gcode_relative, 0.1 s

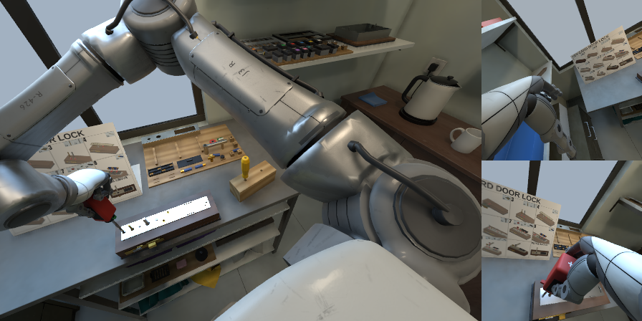R 552 78 235, 13 15 -98, 73 -68 -1, 35, tips 14 23 134, 24 75 136, 7 75 135, -12 46 60. L 405 514 466, 0 0 -100, -100 0 0, 104, tips 9 10 133, 25 -112 135, 7 -113 135, -11 -113 131. Base. Head -39 46. Camera 118 -47 661, 54 -44 -72, -63 -78 0

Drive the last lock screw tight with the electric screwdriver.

T1 G91 G1 X0.0 Y0.0 Z0.0 A0.0 B0.1 C0.4 S20.4
